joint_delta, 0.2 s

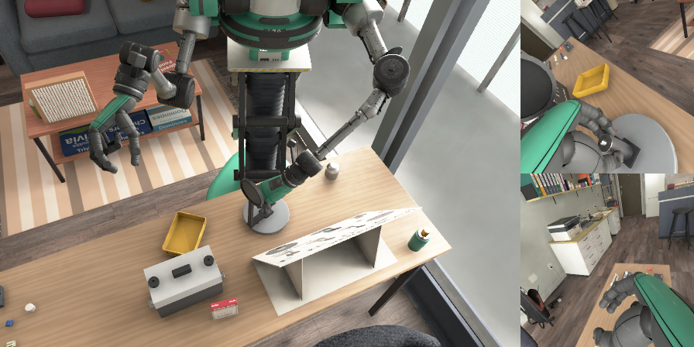R joints 47 13 6 102 -4 -90 70, 623 -348 495, 69 30 -66, 41 -91 1, 27, tips 15 26 125, 24 67 126, 7 68 126, -10 40 66, -21 39 59. L joints 75 23 -109 76 108 -29 -42, 462 -23 81, -1 -1 -100, -19 98 -1, 20, tips 20 -28 124, 24 -64 125, 5 -62 125, -10 -43 56, -22 -42 51. Torso joints 364. Base. Camera 1107 -125 1109, -59 7 -80, 5 100 4

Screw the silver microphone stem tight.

R500500500500500500500501t500500500m500501500r500500500l500500500 L502499498502497500508504t500501500i500496500m500497500r500500500l500500500 B500500500
